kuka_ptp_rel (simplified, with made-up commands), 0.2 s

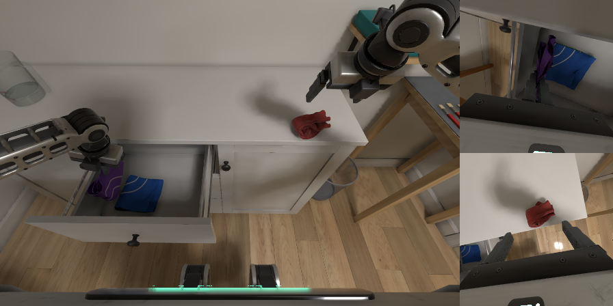R joints 59 53 -49 118 59 -97 52, 476 -242 970, 43 -1 -90, -2 -100 0, 100. L joints 45 59 -68 98 49 -88 39, 406 385 751, 1 34 -94, -2 -94 -34, 5. Torso joints 388. Base. Head 0 54. Camera 113 0 1251, 58 0 -81, 0 -100 0

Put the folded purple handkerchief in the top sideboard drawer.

L: PTP_REL {A1 -0.36, A2 -1.95, A3 -1.10, A4 -1.40, A5 -2.47, A6 -0.54, A7 1.20}
L: GRIP(2.0)
